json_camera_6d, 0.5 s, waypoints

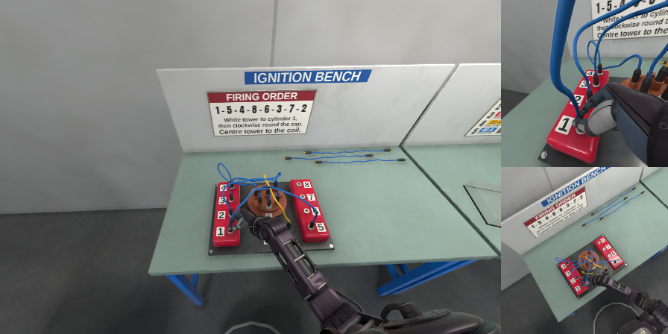R -69 211 699, -71 55 44, -4 -65 76, 1, tips 16 28 104, 15 46 104, 6 38 53, -8 35 48, -18 35 44. Base. Camera 1569, 0 -70 -71
{"arm": {"position": [-0.069, 0.211, 0.699], "rotation": [-0.705, -0.520, -0.482, -0.038, -0.652, 0.758], "gripper": 0.001, "thumb": [0.016, 0.028, 0.104], "index": [0.015, 0.046, 0.104], "middle": [0.006, 0.038, 0.053], "ring": [-0.008, 0.035, 0.048], "little": [-0.018, 0.035, 0.044]}, "base": [0.000, 0.000, 0.000]}

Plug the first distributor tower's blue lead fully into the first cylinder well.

{"arm": {"position": [-0.056, 0.205, 0.696], "rotation": [-0.714, -0.519, -0.470, -0.039, -0.641, 0.767], "gripper": 0.018, "thumb": [0.012, 0.017, 0.105], "index": [0.012, 0.062, 0.105], "middle": [0.005, 0.037, 0.062], "ring": [-0.008, 0.034, 0.053], "little": [-0.017, 0.033, 0.049]}, "base": [0.000, 0.000, 0.000]}
